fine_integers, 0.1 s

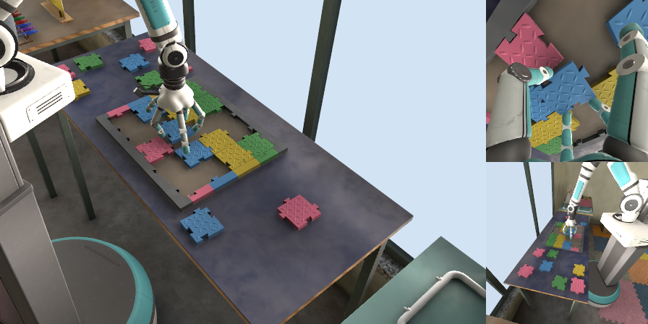R 410 -235 48, 0 1 -100, 91 -41 -1, 82, tips 0 -49 146, 106 -34 135, 29 40 146, -29 39 146, -105 -35 136. Base. Camera -422 -890 938, 63 33 -70, 49 -87 3
40953,-23534,4846,-26296,-17049,-31,8191,0,-4882,14636,10553,-3408,13495,2855,3969,14613,-2935,3942,14584,-10525,-3462,13558,0,0,0

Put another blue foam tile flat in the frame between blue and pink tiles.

40800,-24610,4253,-25886,-17790,8,7786,0,-4661,14599,10523,-3403,13517,2791,3876,14626,-2838,3782,14554,-10549,-3466,13512,1,-3,-1
